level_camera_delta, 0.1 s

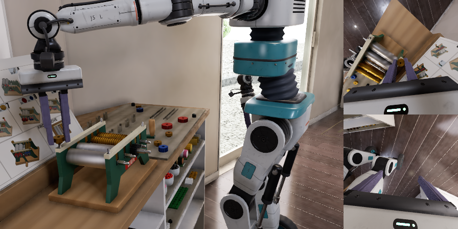R 413 559 1534, 17 94 -29, 52 16 84, 128. L -274 272 704, 0 100 0, -88 0 -47, 26. Base. Camera 1175, -1 30 95, 100 2 0

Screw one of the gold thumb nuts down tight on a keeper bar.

L500506500500500500475 B500500500
